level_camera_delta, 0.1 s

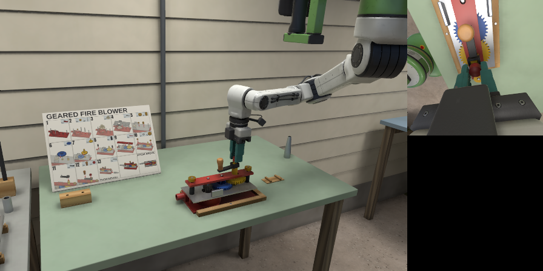R 135 454 1058, 0 100 0, -45 0 89, 23. Base. Camera 609, 1 33 94, 100 -4 0

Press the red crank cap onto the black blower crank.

R501500502500500500489 B500500500
